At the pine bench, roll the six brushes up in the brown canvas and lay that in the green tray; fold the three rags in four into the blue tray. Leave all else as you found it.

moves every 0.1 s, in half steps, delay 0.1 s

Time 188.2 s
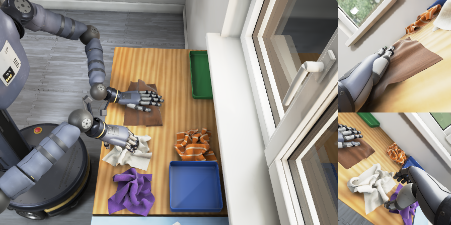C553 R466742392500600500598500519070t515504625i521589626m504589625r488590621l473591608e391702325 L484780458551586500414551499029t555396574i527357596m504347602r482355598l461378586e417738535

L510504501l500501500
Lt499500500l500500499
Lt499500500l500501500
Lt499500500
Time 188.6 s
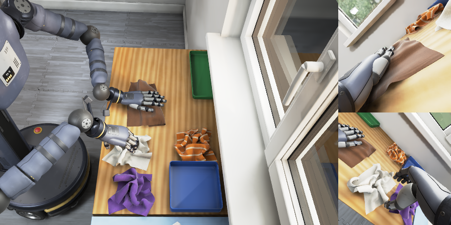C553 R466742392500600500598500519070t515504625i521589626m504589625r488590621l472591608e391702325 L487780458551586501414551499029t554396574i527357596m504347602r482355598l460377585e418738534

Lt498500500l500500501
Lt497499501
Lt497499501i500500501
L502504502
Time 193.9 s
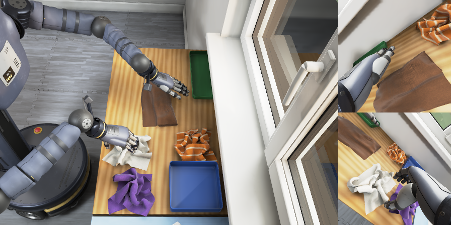C553 R466742392500600500598500519070t515504625i521589626m504589625r488590621l473591608e391702325 L506756461496600499401496485031t557397575i526357598m504347602r482355598l461378587e435716523

Lt485584545i496528520m500538519r504529520l506509510
Lt446587533m500534512r504525516l509512512
Lt444561514i498514507m500522506r503517509l509514512
Lt467532500r501512505l505509507
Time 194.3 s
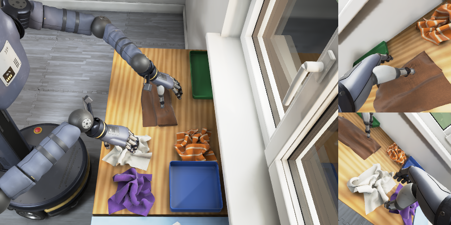C553 R466742392500600500598500519070t515504625i521589626m504589625r488590621l472591608e391702325 L505756461496600499401496485079t554480623i522387621m504384624r486381617l466385594e435716523

Lt490513497
Lt493505498m500501500l501502502
Lt494502499
hold
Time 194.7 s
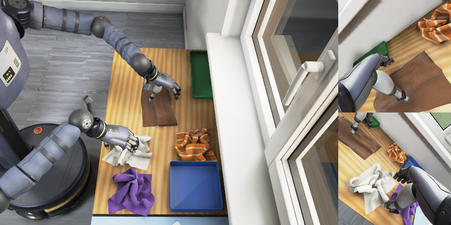C553 R466742392500600500598500519070t515504625i521589626m504589625r488590621l473591608e391702325 L505756461496600499401496485096t520512623i521394624m504393625r487392621l471394601e435716523

hold
L498502500
L498504500r500501500
L498510502
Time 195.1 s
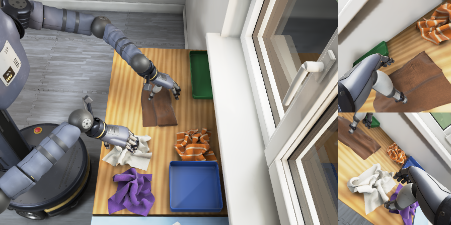C553 R466742392500600500598500519070t515504625i521589626m504589625r488590621l472591608e391702325 L505757461496600499401496485096t515512623i521394624m504394625r487392622l472397603e435716523

L498514502t500499500m500501500
L498518502
L498520500502500498500
L496522500
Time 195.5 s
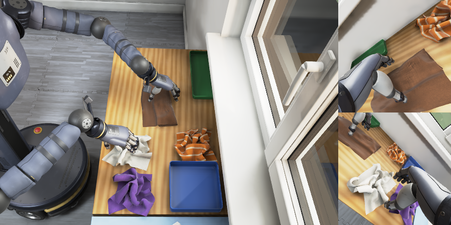C553 R466742392500600500598500519070t515504625i521589626m504589625r488590621l472591608e391702325 L505760461496600499401496485096t515511623i521394624m504394625r487393622l472397603e435718524

L496522500i500501500r500501500l500499500
L496518502
L496516502
L498512500
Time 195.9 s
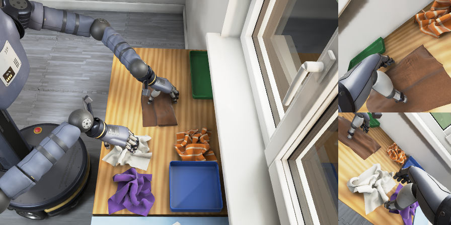C553 R466742392500600500598500519070t515504625i521589626m504589625r488590621l473591608e391702325 L504765462497600500401497485096t515511623i521395624m504394625r487394622l472396603e434720524

L500506500
L500502500
Lt500498501i500502501m500502500r500502500l500501501
hold
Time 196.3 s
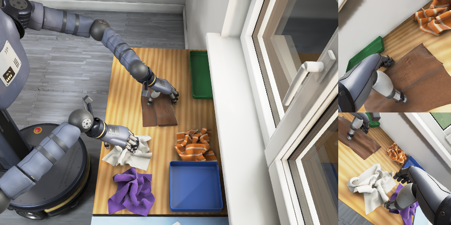C553 R466742392500600500598500519070t515504625i521589626m504589625r488590621l472591608e391702325 L504766462497600500401497485096t515511623i521395624m504394625r487395622l472396602e433721524

hold
hold
Lt500497501i500503500m500503500r500502500l500502501
Lt500493502i500503501m500502500
Lt500495500i500503500m500503500r500503500l500502501
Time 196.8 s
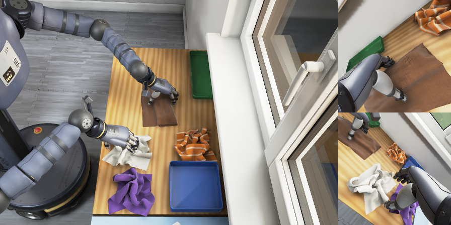C553 R466742392500600500598500519070t515504625i521589626m504589625r488590621l472591608e391702325 L504766462497600500401497485096t515509624i521398625m504397625r487397622l472398604e433721524

Lt500498500i500501500m500501500r500504500l500501501
Lt500495501i500503501m500502501r500503500
Lt499500500i500499500m500501500
Lt500494501i500503500m500503500r500503500l500502501
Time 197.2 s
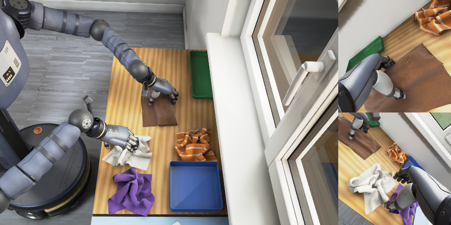C553 R466742392500600500598500519070t515504625i521589626m504589625r488590621l473591608e391702325 L504766462497600500401497485089t515504625i521401626m504399625r487401622l472402605e433721524

Lt500500499i500502499m500504500
Lt500500499i500502499m500504500
Lt500503499i500498500m500501500r500503500l500503501
Lt500495501i500503501m500502500r500505500l500504502
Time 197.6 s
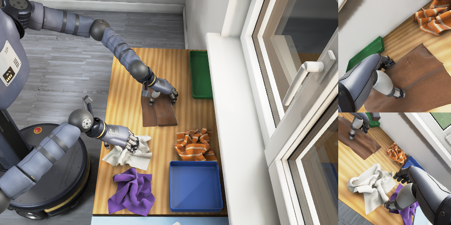C553 R466742392500600500598500519070t515504625i521589626m504589625r488590621l473591608e391702325 L504766462497600500401497485082t515501625i521404626m504403625r487404622l472403606e433721524

Lt500498500i500502500m500501500
Lt500493501i500505500m500502500
Lt500500499i500501499m500503500r500499500l500499500
Li500499500m500501500r500501500l500501500
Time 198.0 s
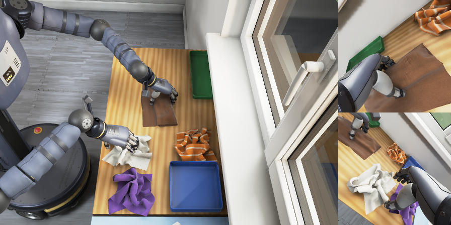C553 R466742392500600500598500519070t515504625i521589626m504589625r488590621l473591608e391702325 L504766462497600500401497485078t515498625i521406626m504405625r487409622l472407608e433721524

Lt500495500i500502500m500503500r500502500l500502501
Lt500487501i500507501m500505500r500504500l500502501
Lt500487500
Lt500490500i500506500m500504500r500503500l500502500
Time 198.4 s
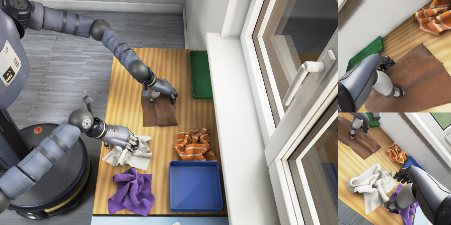C553 R466742392500600500598500519070t515504625i521589626m504589625r488590621l473591608e391702325 L504766462497600500401497485070t515493625i521409626m504409625r488410622l472410609e433721524

Lt500493499i500505500m500504500r500504500l500504500
Lt500494499i500506499m500505499r500505500l500505500
Lt500495499r500506500l500504500
Lt500494499i500506499m500505499r500505500l500504500
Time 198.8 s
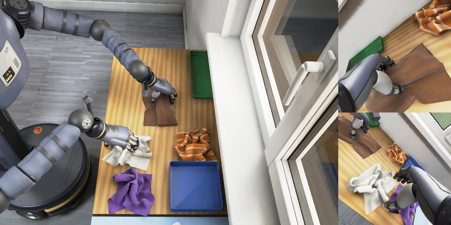C553 R466742392500600500598500519070t515504625i521589626m504589625r488590621l472591608e391702325 L504766462497600500401497485059t515487625i521413626m504413625r488415622l472414609e433721524

Lt500492499i500506500m500505500r500505500l500504500
Lt500491499i500506500m500505500r500505500
Lt500486499i500508500m500505500l500502500
Lm500505500
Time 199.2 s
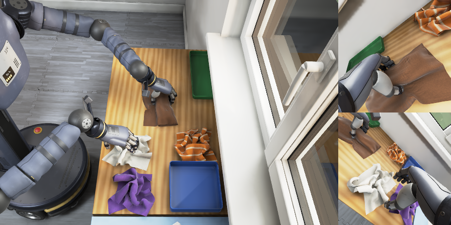C553 R466742392500600500598500519070t515504625i521589626m504589625r488590621l473591608e391702325 L504766462497600500401497485057t516488624i521416625m504417625r487419622l472419609e433721524

Lt500485499i500508500m500505500r500504500l500502500
Lt501489498i500508499m500506500r500506500l500506500
Li500508499m500506500r500507500l500507500
Lt500492498i500507499m500506499r500507500l500506500
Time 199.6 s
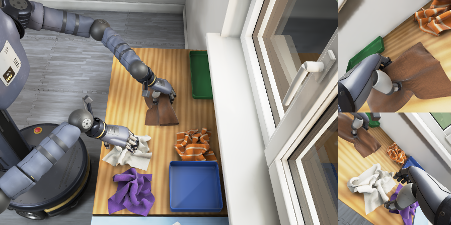C553 R466742392500600500598500519070t515504625i521589626m504589625r488590621l473591608e391702325 L504766462497600500401497485037t516476624i521424625m504423625r487424622l472422609e433721524

Li500505500m500505500r500506500l500505500
hold
Lt500492499i500506499m500503500l500503500
Lt500493499m500503500r500504500l500503500
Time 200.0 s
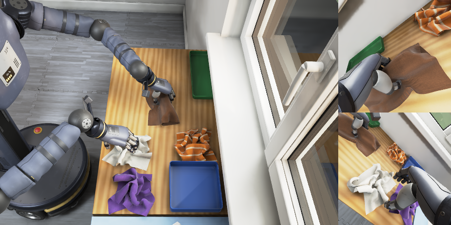C553 R466742392500600500598500519070t515504625i521589626m504589625r488590621l472591608e391702325 L504766462497600500401497485029t516472623i521429625m504429625r487430622l472429609e433721524

Lt500495500i500504500
Lt499497500i500503500r500504500l500502500
Lt499498500r500504499l501502500
Lt499498500r500504499l501502500
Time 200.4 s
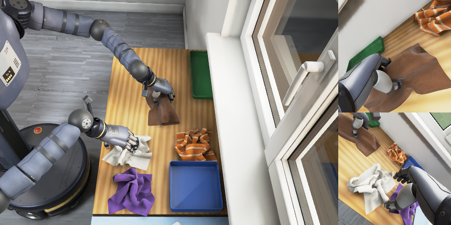C553 R466742392500600500598500519070t515504625i521589626m504589625r488590621l473591608e391702325 L504766462497600500401497485028t516473624i521430625m504431625r487432622l472432609e433721524

Lt499498500
Lt499498500i500501500r500503500l500501500
Lt499498500r500503500
Ll500501500
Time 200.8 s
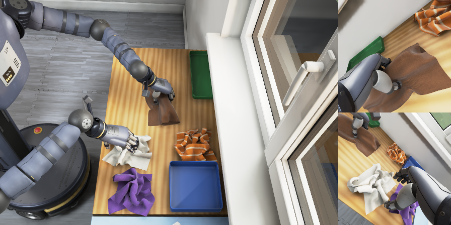C553 R466742392500600500598500519070t515504625i521589626m504589625r488590621l473591608e391702325 L504766462497600500401497485029t516475625i520430625m504432625r487434622l473434609e433721524

hold
hold
Lm500501500
Li501502500
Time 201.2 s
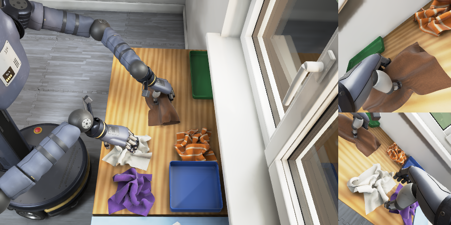C553 R466742392500600500598500519070t515504625i521589626m504589625r488590621l473591608e391702325 L504766462497600500401497485029t515475625i520430625m504432625r487435622l473435609e433721524

Lr500503499
Ll500501500
hold
hold
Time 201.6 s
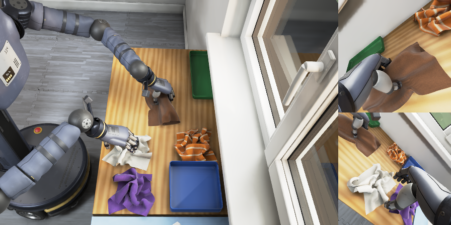C553 R466742392500600500598500519070t515504625i521589626m504589625r488590621l472591608e391702325 L504766462497600500401497485029t515476625i521431626m504433625r487435622l473435609e433721524

hold
hold
Lt500494498i500503499m500501500
Lt500489498i499506499m500503500
Lt501484496i499508498m500504499
